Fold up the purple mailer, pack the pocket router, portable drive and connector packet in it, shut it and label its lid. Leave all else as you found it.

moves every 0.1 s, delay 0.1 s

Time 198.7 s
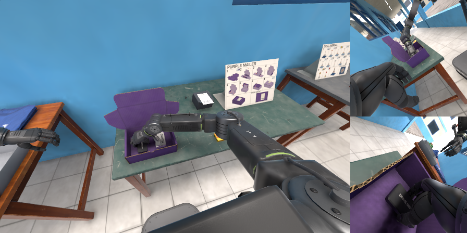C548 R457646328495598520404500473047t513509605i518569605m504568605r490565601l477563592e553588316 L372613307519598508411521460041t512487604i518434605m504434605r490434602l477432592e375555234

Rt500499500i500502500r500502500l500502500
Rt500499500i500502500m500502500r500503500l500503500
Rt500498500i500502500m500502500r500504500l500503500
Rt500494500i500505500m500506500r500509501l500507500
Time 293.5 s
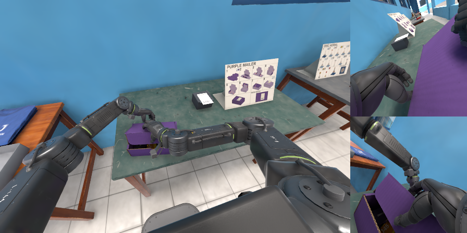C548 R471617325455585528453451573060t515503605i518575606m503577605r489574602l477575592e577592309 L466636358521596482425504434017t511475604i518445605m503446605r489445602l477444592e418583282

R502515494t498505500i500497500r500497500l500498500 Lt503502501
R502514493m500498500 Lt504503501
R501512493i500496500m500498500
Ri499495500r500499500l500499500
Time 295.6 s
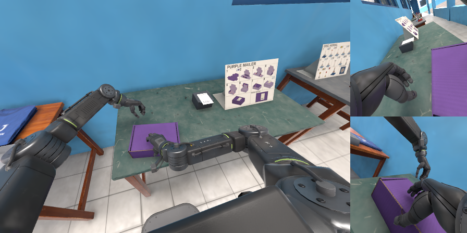C548 R475626314466592517451467581062t515503605i518578605m503577605r489573602l477575592e575597306 L453621361521596482425504434018t512476605i518445605m503446605r489445602l477444592e413575282

Rl500504499
Rt499499499
hold
R507491503501501501500t499503500i500494500m500494500r501495500l500495501
R519476510503502502500t499509500i500489500m500489500r501490500e520483503
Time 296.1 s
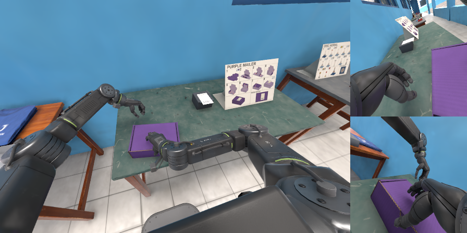C548 R475626314466592517451467580065t513501604i518578605m503578605r489579602l477578591e575596306 L453621361521596482425504434018t512476605i518445605m503446605r489445602l477444592e413575282

R533467520506503504500t499506500i500495500m500493500l500495501e536474499
R545467529508504505500t500504500i500495500m500495500r500495500l500498499e550469492
R552476535509505505500t500504500m500498500r500498500l499500499e558470482
R556485539509506505500t500502500m500499500l499499499e559470475
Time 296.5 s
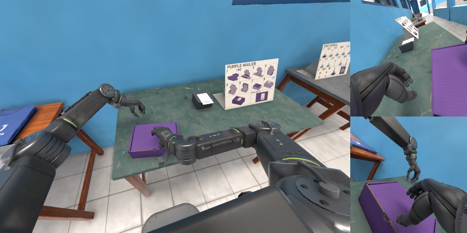C548 R485617321463590524455460580050t513507605i518570605m503569605r490569602l478570593e589588305 L453621361521596482425504434018t512476605i518445605m503446605r489445602l477444592e413575282

R557494541510506505500t500510500i500495500m500497500
R556501542510507505500t500500499i500499500m500499500
R556506543510507504500t500508499i500496499m500497499
R555509544511507503500t500498500i500501500m500501500
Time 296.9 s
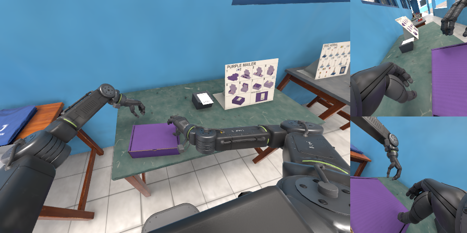C548 R505615337460583537465448578041t513513604i518566605m503567605r490569602l477569592e606580295 L453621361521596482425504434018t512476605i518445605m503446605r489445602l477444592e413575282

R555511544512508503500m500501500
R554513543512508503500
R554515543513509502500t500498500i500501500e513493485
R553515543513509501500
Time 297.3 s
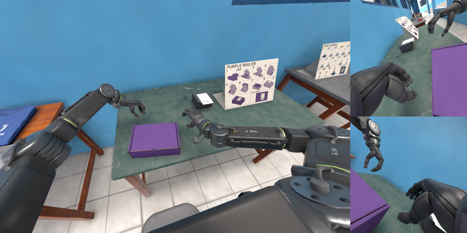C548 R522618352460576551473437573043t512512604i518567605m503568605r490569602l477569592e613576287 L453621361521596482425504434018t512476605i518445605m503446605r489445602l477444592e413575282

R553514543514510500500
R553513542515510500500
R554512542516510500500
R554511542517511499500
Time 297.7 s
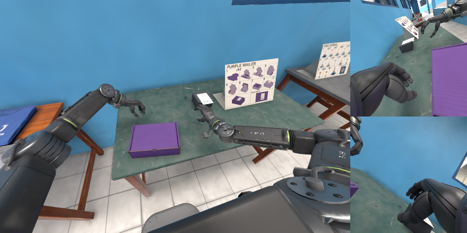C548 R540623367466567566481426564044t512511604i518567605m503568605r490569602l477569592e614577284 L453621361521596482425504434018t512476605i518445605m503446605r489445602l477444592e413575282

R552510543517511499500
R549510546517511498500
R538508539514509498500e485517512
R523505525
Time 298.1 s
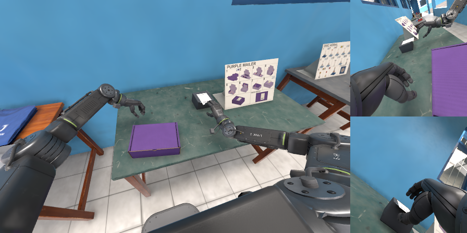C548 R554626380474555579486417553044t512511604i518567605m503568605r490569602l477569592e611582286 L453621361521596482425504434018t512476605i518445605m503446605r489445602l477444592e413575282

hold
hold
hold
L499499498
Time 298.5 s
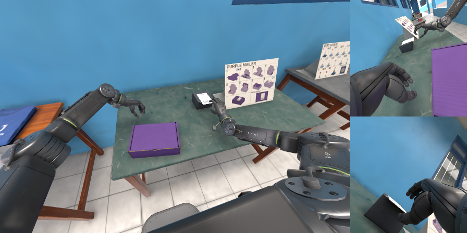C548 R559626385478551583487414549044t512511604i518567605m503568605r490569602l477569592e610583287 L453621361521596482425504434018t512476605i518445605m503446605r489445602l477444592e412575282

hold
hold
R499498499
hold
R499498500
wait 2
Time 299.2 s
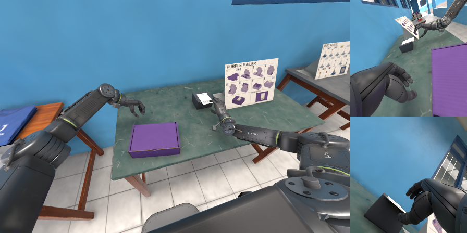C548 R559626385478551583487414549044t512511604i518567605m503568605r490569602l477569592e610583287 L453621361521596482425504434018t512476605i518445605m503446605r489445602l477444592e412575282

hold
hold
R498503509t500505500i500495500m500495500r500495500l500496500
R496507519501501500500t500508500i500492500m500492500r500492500l500493500
R495510525t500512500i500488500m500488500r500488500l500489500
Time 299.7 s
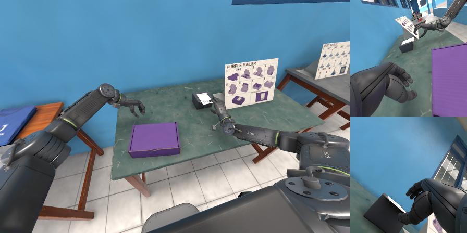C548 R558627387478551583487414549040t512513604i518565605m503566605r490566602l477568592e608584289 L453621361521596482425504434018t512476605i518445605m503446605r489445602l477444592e412575282

R494510525500502500500t500503500i500499500m500499500r500494500l500494500
R495508522t501508498i500497499m500499499r500494500l500495500
R495506518t500501500i500497500m500496500
R497503511t500503500m500495500r500494500l500495500
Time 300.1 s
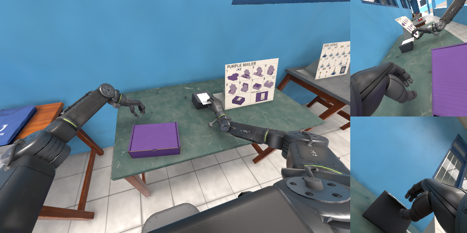C548 R557630395479551583488414549025t513522604i518559605m503560605r490557602l477559592e602589293 L453621361521596482425504434018t512476605i518445605m503446605r489445602l477444592e412575282

R498501505t500501501l500495500
Rt500503500i500495500m500495500
Rt500504500i500495500m500495500r500496500l500495500
Rt500504500i500495500m500495500r500495500l500494500
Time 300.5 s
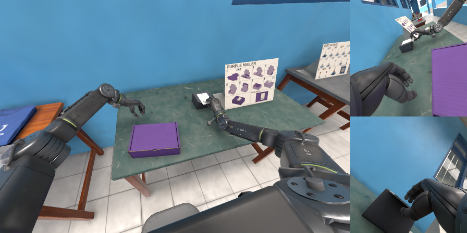C548 R556631397479551583488414550017t513524604i518553605m503554605r490552602l477554592e600590294 L453621361521596482425504434018t512476605i518445605m503446605r489445602l477444592e412575282

Rt500504500i500495500m500495500r500494500l500494500
Rt500504500i500495500m500495500r500494500l500494500
Rt500504500i500495500m500495500r500494500l500495500
Rt500504500i500496500m500495500
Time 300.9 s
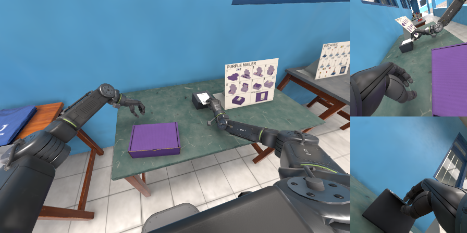C548 R556631397479551583488414550007t513529604i518548606m503548606r490546603l476547592e600590294 L453621361521596482425504434018t512476605i518445605m503446605r489445602l477444592e412575282

Rt500504500i500500499m500500499r500500499
Rt500504500m500501499
Rt500505500
Rt500505500
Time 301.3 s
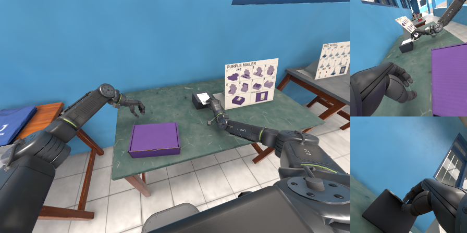C548 R557631397479551583488414550003t513532605i518548605m503548605r490546602l476544592e600590294 L453621361521596482425504434018t512476605i518445605m503446605r489445602l477444592e412575282

Rt500504499i500498500m500498500
Rt501508497i500495499m500497499r500499499
Rt501512494i499492497m500495498r500498499
hold
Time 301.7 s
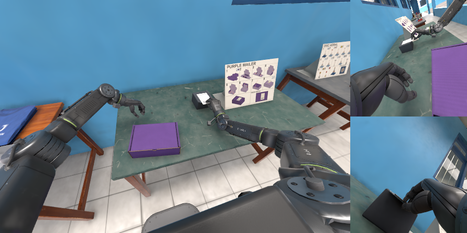C548 R557631397479551584488414549001t513534604i518547605m503548605r490546602l476544592e600590294 L453621361521596482425504434018t512476605i518445605m503446605r489445602l477444592e413575282

Rt501511496i499492498m500494498l500499500
Ri500493498
hold
hold
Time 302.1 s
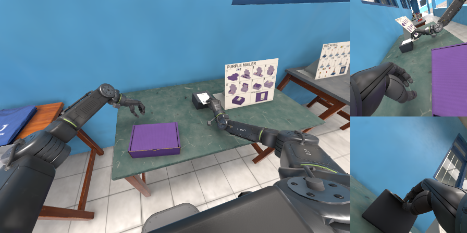C548 R557631397479551584488414549000t513535604i518546605m503547605r489545602l476543592e600590294 L453621361521596482425504434018t512476605i518445605m503446605r489445602l477444592e413575282

R500499500
R500494500
R500487500
R499481501
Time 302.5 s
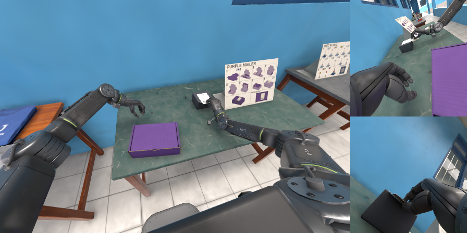C548 R557629397479551584488414549000t513536604i518546605m503546605r489545602l476543592e601589294 L453621361521596482425504434018t512476605i518445605m503446605r489445602l477444592e413575282

R499477500
R499473500i499493497m501496498r500498499l500499500
R499470500i499492497r500499500
R499467501
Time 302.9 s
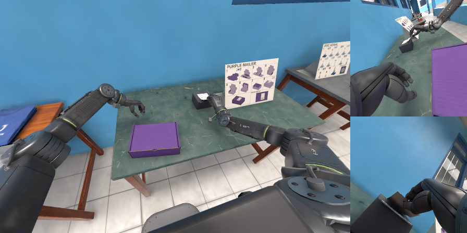C548 R556621398480551583488414550000t513537604i517546605m504545605r489544601l476543592e604586293 L453621361521596482425504434018t512476605i518445605m503446605r489445602l477444592e412575282

R499464501
R498464501
R499465500e507484501
R499474500501499500500
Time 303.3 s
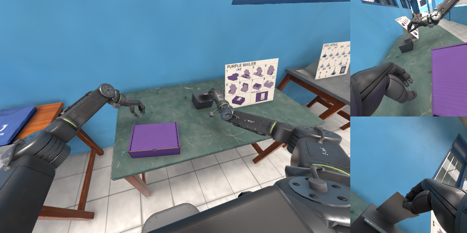C548 R556610399480551583488414550000t513537604i517545605m504545605r490544602l476542592e607581292 L453621361521596482425504434018t512476605i518445605m503446605r489445602l477444592e412575282

R499485499
R499493499
hold
hold
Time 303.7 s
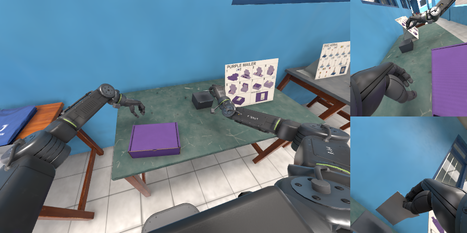C548 R556608399479551584487414549000t513537604i517545605m504545605r490544602l476542592e608579292 L453621361521596482425504434018t512476605i518445605m503446605r489445602l477444592e412575282

hold
R484495484500501500500 L502496494503507501500t500505500i500495500m500495500r500495500l500495500
R468492469499502499500 L505493490506514503500t500510500i500490500m500489500r500490500l500489500
R454492457 L508492486508520504500t500512500i500488500m500487500r500490500l500489500
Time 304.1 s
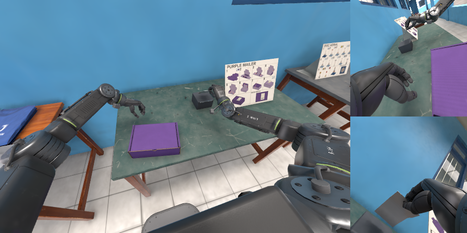C548 R551606393480551584488414549000t513537604i517545605m504545605r490544602l476542592e608579291 L454620359517597484420504440031t512482605i518439606m503439605r489439602l477437592e412575281

R449495451499503498500 L509493484509523505500m500491500r500491500l500492500e499495501
R447497450499503498500e493508504 L509495483509524505500l500496500
R447499450499503498500e489512507 L509496483508524505500
R446499450499502498500e484516509 L510495483508524505500
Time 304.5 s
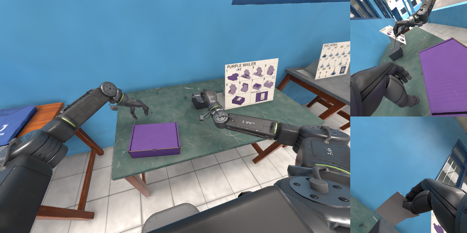C548 R536605380484552584488415551000t513537604i517545605m504545605r490544602l476542592e607581292 L456619355509599489408504461043t512488605i518433605m503432605r489432602l477431592e411574281

R446500449499502498500e480522510 L510495483508524505500
R446500449499502499500 L510495483509524505500e498491501
R446500449499502499500e469538506 L509496483509523504500e497488501
R446499449499502499500e462549499 L506497488506516503500
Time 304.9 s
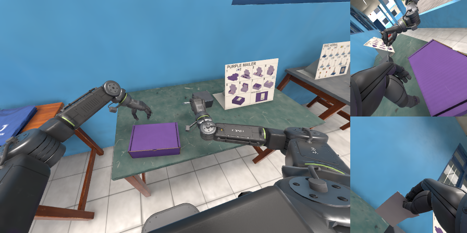C548 R519606364486553584488415552000t513537604i517545605m504545605r490544602l476542592e601588295 L459617350502600498401501487044t512488605i518433605m503432605r489432602l477430592e410572281

R446499449499503498500t500508497e456559490
R447499449499503498500e449564482 L500499496
R448499450499503498500e442564473 L500499498500501500500
R448499450499503499500e437562463
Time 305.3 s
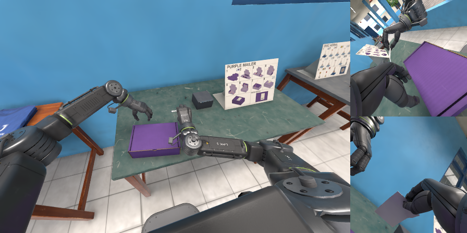C548 R500605346491555583487417554000t513537604i517545605m504545605r490544602l476542592e585608290 L460617349500600500400500494044t512488605i518433605m503432605r489432602l477430592e410570281

R448500450499503499500e432557454
R449501450499503499500e430551446
R452503453500503499500e433541442
R465502466500502499500e452526455
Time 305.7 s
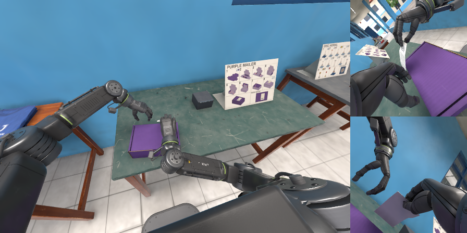C548 R486606333494556583488417555000t513537604i517545605m504545605r490544602l476542592e564625275 L460617349500600500400500494044t512488605i518433605m503432605r489432602l477430592e410570282

R481501480
hold
hold
L501499499
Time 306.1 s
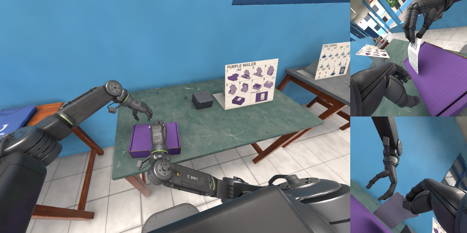C548 R481606328495556583488417555000t513537604i517545605m504545605r490544602l476542592e557628268 L460617349500600500400500494044t512488605i518433605m503432605r489432602l477430592e410570282

hold
hold
hold
R501500499
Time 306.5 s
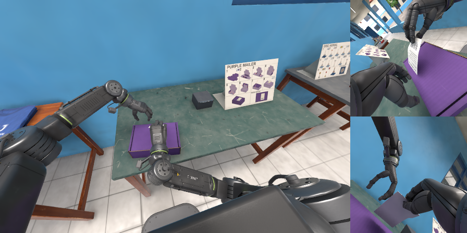C548 R481606328495556583488417555000t513537604i517545605m504545605r490544602l476542592e557628268 L460617349500600500400500494044t512488605i518433605m503432605r489432602l477430592e410570282

hold
R501501499
hold
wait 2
R501506498503501502500e500503491
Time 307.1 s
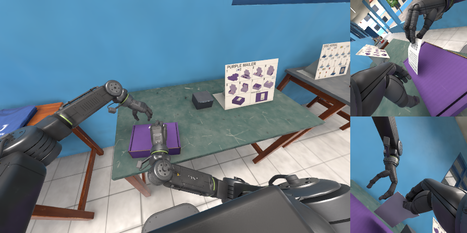C548 R481607328495556583488417555000t513537604i517545605m504545605r490544602l476542592e558628268 L460617349500600500400500494044t512488605i518433605m503432605r489432602l477430592e410570282

R501512498505502504500e500505482
R501515498505502504500e500505478
R501515497e499504480
R500514494503501501500e500504479
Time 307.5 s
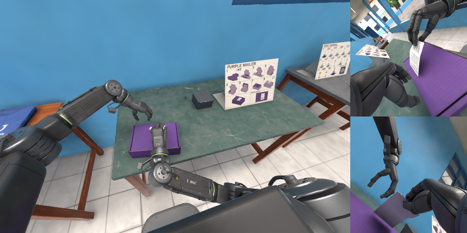C548 R482611328494552585492415551000t513537604i517545605m504545605r490544602l476542592e558630262 L460617349500600500400500494044t512488605i518433605m503432605r489432602l477430592e410570282

R501516490503500500500e502503482
R502516488504500500500t500507497i500491496
R502517487504500500500 L503500498
R502518489504500501500 L517504493
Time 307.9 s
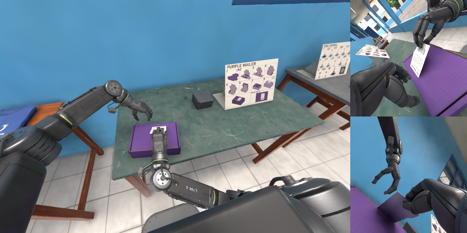C548 R482617324495548588493412548000t513536604i518544605m504545605r490544602l476542592e559631257 L461617349500600500400500494044t512488605i518433605m503432605r489432602l477430592e410570282

R501519490503500501500e503501488 L532509487
R501520492503500501500t500509497i499493497m500495498e501501484 L543514482
R501520493503500500500e500501486 L545516481
R501514495e500501492 L539519484
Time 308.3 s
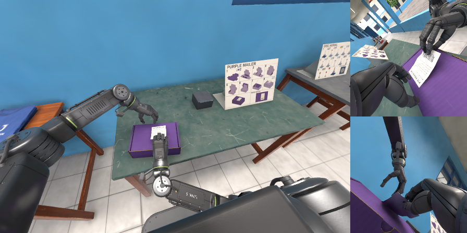C548 R482623322494545589493411544000t513536604i518544605m503545605r490544602l476542592e560631253 L473622344500600500400500494044t512488605i518433605m503432605r489432602l477430592e411573282

Re500500497 L530520489
R500503499 L519520493
L510517496
hold
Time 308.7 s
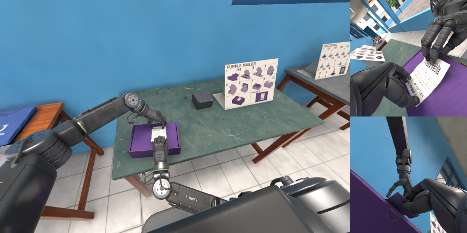C548 R482624322494544589493410544000t513536604i518544605m503545605r490544602l476542592e560631252 L479627342500600500400500494044t512488605i518433605m503432605r489432602l477430592e414576283

hold
hold
L500503499500499500500
hold
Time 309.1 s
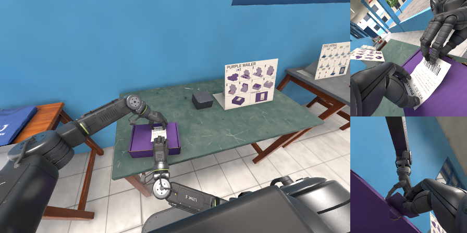C548 R482624322494544589493410544000t513536604i518544605m503545605r490544602l476542592e560631252 L479628342500600500400500494044t512489605i518433605m503434605r489432602l477430592e415577283

Lm500498501
L500503499500500500500t501499500
Rt501509497 Lm500497501
R500500501
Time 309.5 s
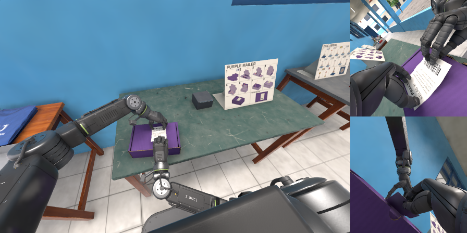C548 R482624322494544589493410544000t513536604i518544605m503545605r490544602l476542592e560631252 L479628342500600500400500494044t512490605i518433605m503434605r489432602l477430592e414577283

L500502496
R500500502 L501502489t502499499m500496501
L501502483
L502502479
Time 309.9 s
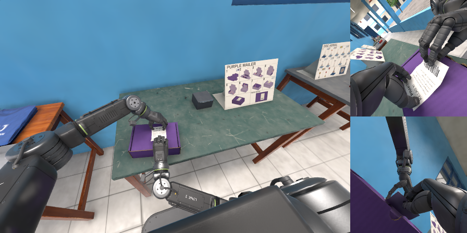C548 R482624322494544589493410544000t513536604i518544605m503545605r489544602l476542592e560631252 L480628339500600501400501493044t513488604i518433605m503432605r489432602l477430592e413577282

L501502481m501497501
Lt499500501
Lm501500500
Lm500501499
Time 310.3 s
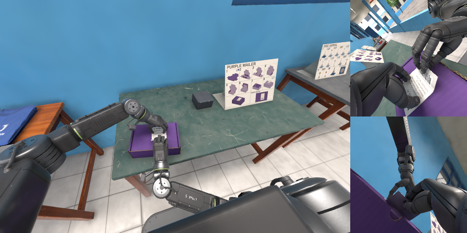C548 R482625322494544589493410544000t513536604i518544605m503545605r489544602l476543592e560631252 L480628336501600501400501493045t513489605i517433605m504430606r489432602l477430592e410577280

Lm500502499
hold
Rt501507498i499494498m500497498 Lt501501500i501499500m500501500
Rt500502499i500498499m500499499 L500503498
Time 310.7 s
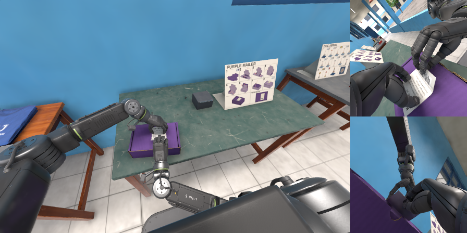C548 R482625322494544589493410544000t513535604i518545605m503545605r489544602l476543592e560631252 L480628336501600500400501493044t512488605i518433605m504431605r489432602l477430592e410577280

R501499499t500499500i500501500m500501500r500501500l500501500 L500504498
R501498493t500499500m500502500r500502500
R502498486m500501500r500501500
R502497480501501500500t499501499i500501500m500501500r500501500l500501500
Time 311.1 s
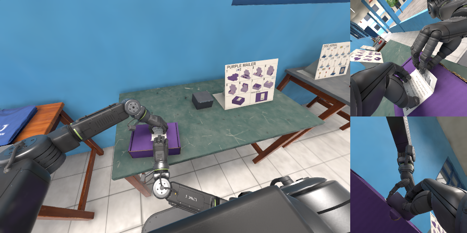C548 R482624320494544589493410544003t514530606i518545605m503546605r489546602l476544592e560631251 L480628335500600500400500494045t514489604i518432605m504432605r489432602l477430592e410577280

R502496477t499502499i500503500m500502500r500502500l500503500 Lm499501500
R502495476t499496498i500509500m500508500r500508500l500511500
R502495477500501500500t498496498i500508501r500508500l500513500e500500481 Lt497501500m499500501
R502497482t498497497r500507500l501509500e499500483 Lt496501500i499501500
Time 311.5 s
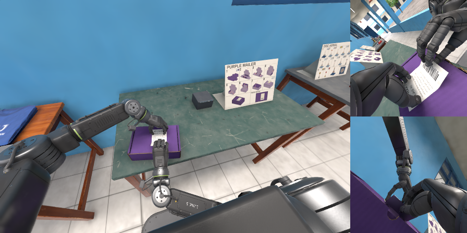C548 R483623314495544590493410543019t514522605i518553605m503553605r489553602l476554592e561631247 L480628335500600500400500493044t516489604i518432605m503433605r489432602l477430592e410577280

Rt497500497i499502500l501505499 Lt495501500
Rt497502498 Lt495501500
Rt498504499 Lt495500500
Rt498505499
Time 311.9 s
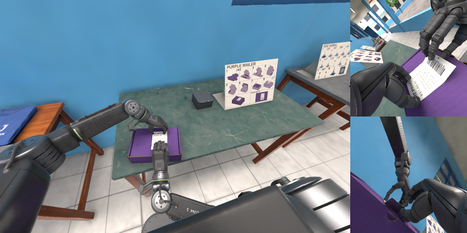C548 R483623313496544590493410543020t512521604i518554605m503554605r489555602l477557591e561631245 L480628335500600500400500494044t513490604i518432605m503433605r489432602l477430592e410577280

Lm500498501
Rt499505499
L499505500
Rt499504500 L499506500
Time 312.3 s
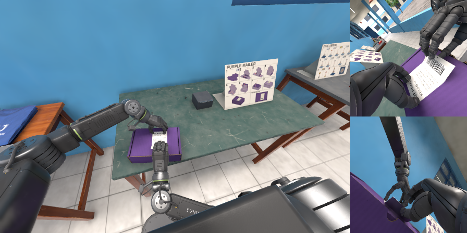C548 R483623313496544590493410544018t512524603i517554605m503554605r489555602l477557591e561631245 L480628335501600500400501494044t512489604i518432605m503433605r489432602l477430592e410577280

L499507500m499497502
R500499499 L499508500
Lt499499500
Rt500502500
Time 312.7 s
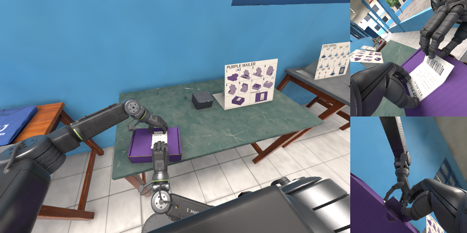C548 R483623313496544590493410544016t512525604i517554605m503554605r489555602l477557591e560631245 L480628336501600501400501494044t511490604i517432605m503433605r489432602l477430592e410578281

Lm500496502
Rt501501500
Rt501500500 Lt500499500
hold
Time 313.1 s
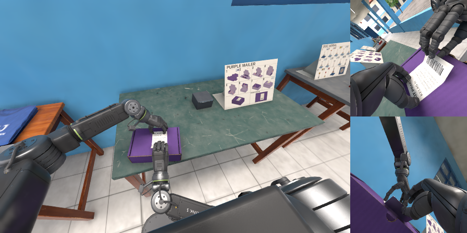C548 R483623313496544590493410544015t512526604i517554605m503554605r489555602l477557591e560631245 L480628336501600501400501494044t512489604i517432605m503433605r489432602l477430592e410578281

R500499498
R500499496t501500500 Lm500495502
R500499494t501500500
R500498493 Lt500498500m499495502
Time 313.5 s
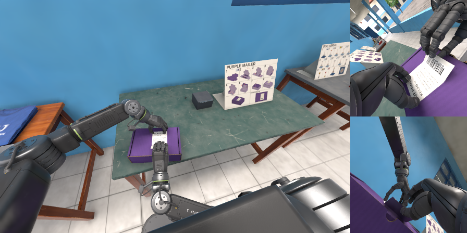C548 R483623312496544590493410544018t512523605i517554605m503554605r489555602l477557591e560631245 L480628336501600501400501494044t512489604i518432605m504433605r489432602l477430592e410578280

R500498493t501502500
R500497492 Lt500498500m499494502
R501498494t501500500 L500508500i501501501
R501499495t500499500 Lt501498501
